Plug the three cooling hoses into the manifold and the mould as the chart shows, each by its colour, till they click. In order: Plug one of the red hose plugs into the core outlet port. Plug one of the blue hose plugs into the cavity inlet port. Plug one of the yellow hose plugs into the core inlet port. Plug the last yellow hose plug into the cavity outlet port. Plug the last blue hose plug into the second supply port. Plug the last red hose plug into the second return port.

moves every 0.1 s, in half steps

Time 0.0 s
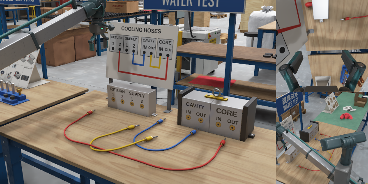C519 R448584658500600500442500418096e432535641

hold
B503500501
B511500505
B522500510
B533500515
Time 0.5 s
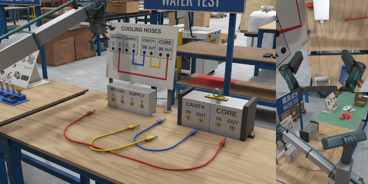C519 R450584658500600500444500417096e434535641

B543500519
B551499523
B558497527
B563496529
B567495530
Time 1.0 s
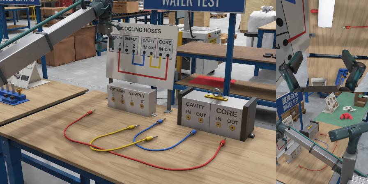C519 R459584655500600500452500412096e443535637

B569494531
B568492531
B565490530
B561490528
B556490526
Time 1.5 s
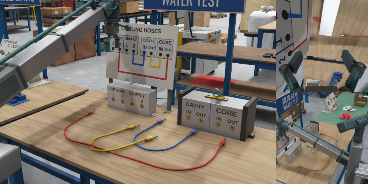C519 R468584651500600500462500408096e454535631

B548490523
B539491518
B529492514
B519495509
hold
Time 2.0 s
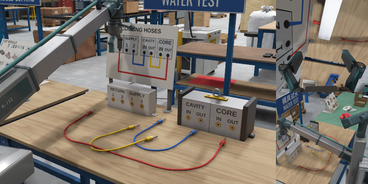C519 R471584647500600500467500406096e460535627

hold
hold
hold
hold
hold
hold
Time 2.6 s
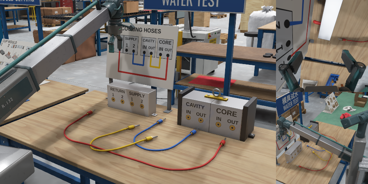C519 R471584648500600500467500406096e460535627

R512506487500496500500
R524512473499490497495
R547522448499484497500
R564530429500476496491
R579538413500472496500
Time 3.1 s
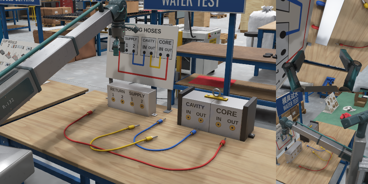C519 R477587641501600500475500403087e465538621

R586542406499468493496
R588544402499468493500
R588546402499468493496
R588546400500468494500
R590544401500468494496
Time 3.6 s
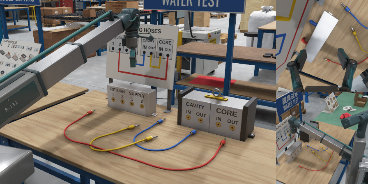C519 R496596620506600500498500400079e478547601

R590544401500466494500
R590542401499466493496
R588544400499466493500
R588544400500468494497
R588544402502468494500
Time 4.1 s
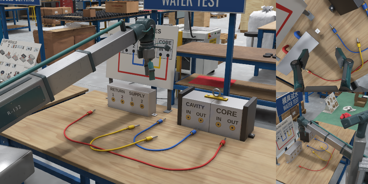C519 R514605599510599502522500403068e492556581

R590544403502468494496
R590544403501468492500
R590544401501468492496
R588544400503468493500
R588544400502466494496
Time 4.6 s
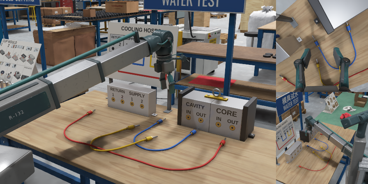C519 R532614581513599506542500409059e507564560

R588544402502466494500
R590544403502468494496
R590544403504468495500
R590544403504468495496
R588544400504466495500
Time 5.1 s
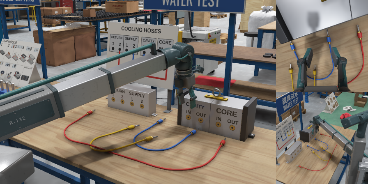C519 R552624558514598513565501424047e523573538

R588544402504468495496
R588542402504468495500
R588544402504468495497
R586544406504468495500
R579540411504470495500
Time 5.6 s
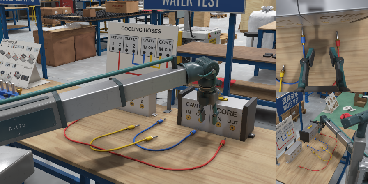C519 R571634537513597519581500442040e540582517

R564532427503476497500
R548524446503482497500
R528512468
hold
hold
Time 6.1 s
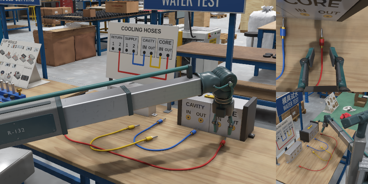C519 R580638526512596523588500452040e550586506

R500500500
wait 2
R502516505
R504532510500504500500
R506556518
R508570523500506500500
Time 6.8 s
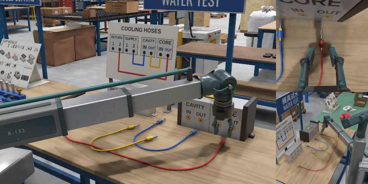C519 R581643528513596523587500451040e550590507

R507568520
R507556516
R503534508
R502516505
hold
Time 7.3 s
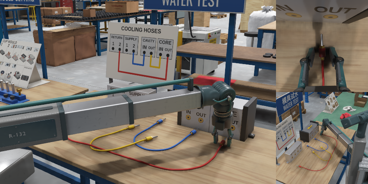C519 R582653531513596523586500450040e551599510

R500502500500500500460
hold
hold
R500500500
hold
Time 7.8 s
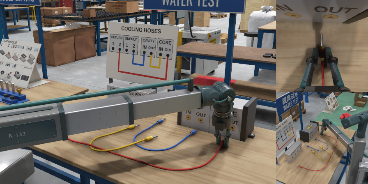C519 R582653531513596523586500450018e551599510

hold
hold
hold
R500484500
R500468500500502500500
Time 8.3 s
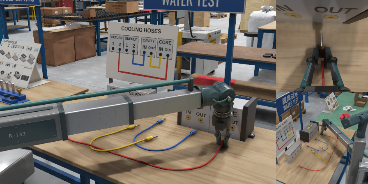C519 R582653531513596523586500450017e551599510

R506448496500506500500
R511440494500512500500
R520452499499512502500
R522474509499512502500
R517490511
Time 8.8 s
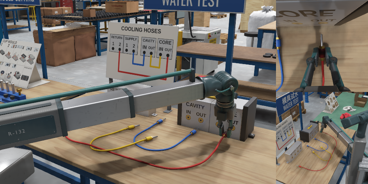C519 R585643531514597522583500444017e553590510

R510498508
hold
hold
hold
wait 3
R508500507
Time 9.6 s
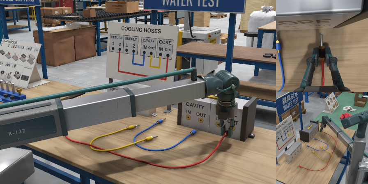C519 R586643532515597521582500443017e554590511

R513498516
R518500525
R519500527
R521500528
R521500528501502498500
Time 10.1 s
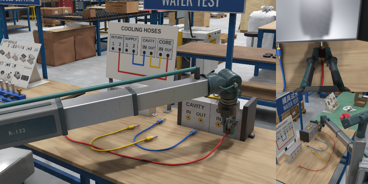C519 R589643536515597521582500443017e557590516

R521500528
R522500531503500497500
R524500531
R523500533
R524500531
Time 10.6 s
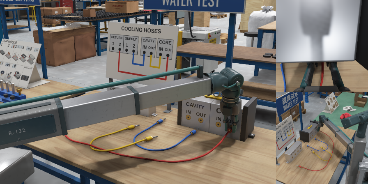C519 R592643540514597521582501443017e561590520

R516500519
R505500504501500498500
R499498497
R498498495498500499500
hold
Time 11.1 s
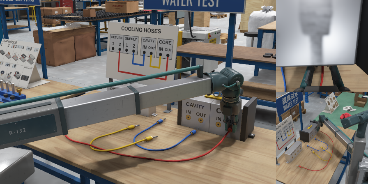C519 R593643541515597521582500443017e561590520

hold
R497498497500500500500
hold
hold
R497498497500500500515
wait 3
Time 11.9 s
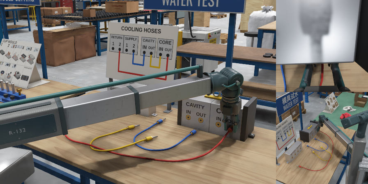C519 R592643540515597521582500442029e561590520

hold
hold
R499492497
R496478494
R486456492500500500504
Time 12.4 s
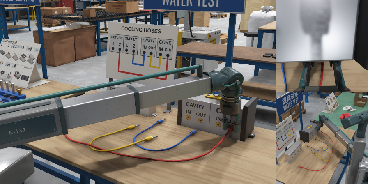C519 R592642540515597521582500442032e560589520

R471434492500502500500
R446436504500504500505
R418462521500506500500
R394494537500506500500
R383516547500506500500
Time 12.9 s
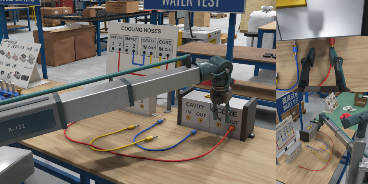C519 R580632542515597520580500440037e548580521

R382524551500506500500
R387526549502508501500
R401524542
R424518532500506500500
R450512521
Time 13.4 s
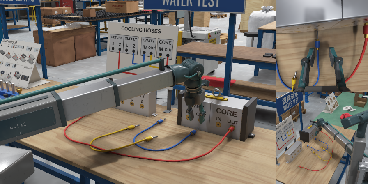C519 R559637551516597520577500437037e526585529

R476506512500502500500
hold
hold
hold
R502516501
